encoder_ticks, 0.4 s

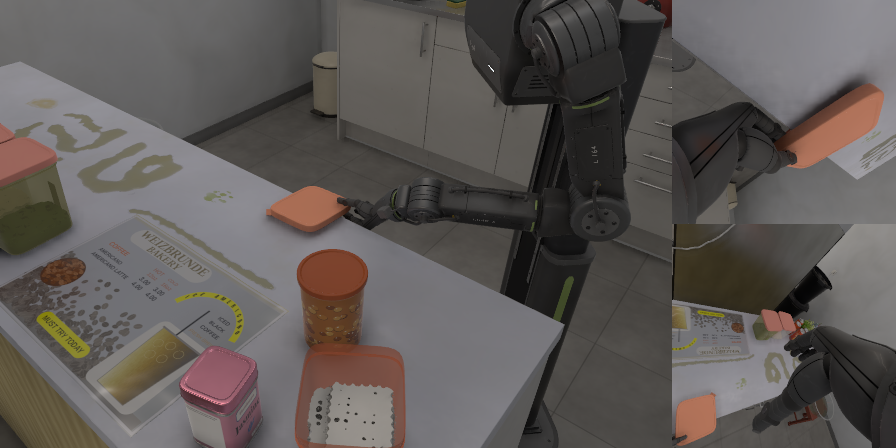R joints 157 7 -121 83 -56 71 -118, 474 28 1521, 0 0 -100, 100 0 0, 81, tips 13 -10 103, 18 89 104, 3 90 105, -11 90 102, -24 88 86. L joints -25 6 -20 114 28 -33 143, 387 21 992, 76 -64 12, -9 8 99, 0, tips 12 -33 105, 20 -43 106, 6 -44 104, -8 -34 48, -18 -34 43. Torso joints 935. Camera 483 978 1652, -7 -80 -59, -100 9 0
3830,2126,677,2996,1416,2853,708,81,13,-10,103,18,89,104,3,90,105,-11,90,102,-24,88,86,1759,2118,1822,3343,2369,1669,3676,0,12,-33,105,20,-43,106,6,-44,104,-8,-34,48,-18,-34,43,935

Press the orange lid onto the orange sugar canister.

3831,2126,677,2997,1416,2852,709,81,13,-10,103,18,89,104,3,90,105,-11,90,102,-24,88,86,1750,2107,1831,3408,2337,1609,3703,0,18,-68,85,15,-25,96,4,-30,95,-8,-35,47,-18,-35,43,936
